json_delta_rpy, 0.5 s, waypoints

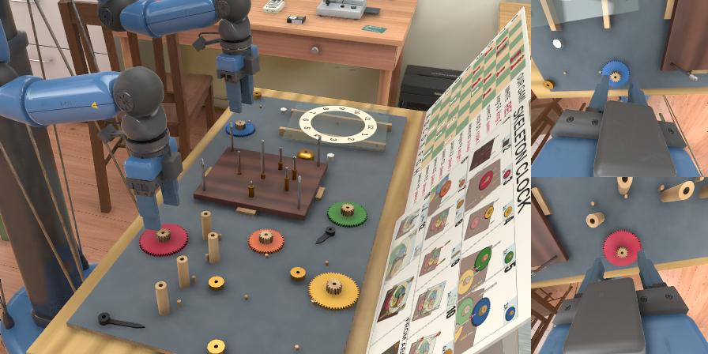R 401 -260 74, 6 1 -100, 0 -100 -1, 62. L 399 143 85, 6 -1 -100, -22 -98 -1, 37. Base. Camera 822 -965 685, -26 79 -56, 95 31 0

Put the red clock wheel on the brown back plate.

{"right": {"position": {"x": 0.4, "y": -7.1, "z": -23.8}, "rotation": {"roll": -0.2, "pitch": -1.7, "yaw": 0.0}, "grip": 0.39}, "left": {"position": {"x": -8.5, "y": 8.0, "z": -35.8}, "rotation": {"roll": 0.7, "pitch": 3.3, "yaw": -7.3}}, "base": {"forward": -0.3, "left": -0.2, "turn_left": 0.0}}
